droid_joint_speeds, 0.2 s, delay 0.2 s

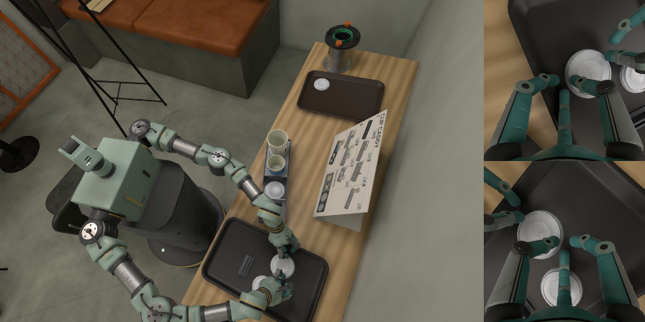R joints 91 34 -98 58 -88 66 -90, 712 -221 27, 34 39 -85, 8 -92 -39, 20, tips 0 -18 146, 16 9 146, -15 9 147. L joints 86 -6 -84 35 -111 69 -72, 713 -108 27, 33 -40 -85, -10 -92 39, 20, tips 0 18 147, 16 -9 147, -16 -9 146. Torso joints 235. Base. Camera 725 -243 1130, -23 40 -89, 96 23 -15

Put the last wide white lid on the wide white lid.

[-0.01, -0.02, 0.00, 0.01, -0.01, -0.02, 0.04, 0.86, 0.000, 0.000, 0.000, 0.000, 0.000, 0.000, 0.000, 0.000, 0.000, 0.00, -0.07, 0.01, -0.10, 0.01, -0.01, -0.04, 0.86, 0.000, 0.000, 0.000, 0.000, 0.000, 0.000, 0.000, 0.000, 0.000, 0.000, 0.000, 0.000, 0.00]
